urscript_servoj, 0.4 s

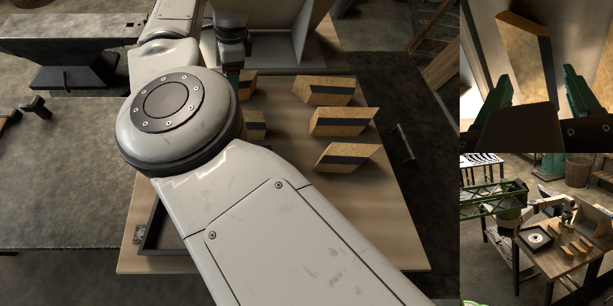R joints -48 80 82 44 -77 -88 80, 932 248 916, 0 1 -100, -97 -25 0, 67. Torso joints 421. Base. Head 6 62. Camera 506 202 1322, 47 5 -88, 11 -99 0
servoj([-0.8355, 1.3935, 1.4372, 0.7628, -1.3400, -1.5357, 1.4014])
rq_move(73)
set_torso([0.421])
set_base([0.000, 0.000, 0.0000])
set_head([0.1065, 1.0836])

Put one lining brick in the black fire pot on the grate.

servoj([-0.8313, 1.3764, 1.4376, 0.7517, -1.3288, -1.5183, 1.4081])
set_head([0.1058, 1.0820])
